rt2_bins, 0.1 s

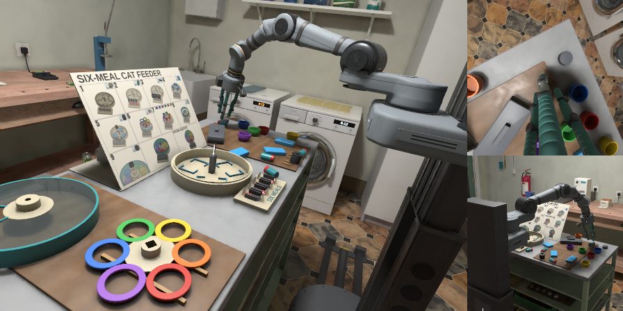R 749 -239 74, 23 -21 -95, 22 -94 26, 41. Base. Camera 212 929 409, 34 -86 -39, -90 -41 13

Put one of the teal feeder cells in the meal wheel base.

0 130 126 127 134 122 116 174 128 128 128
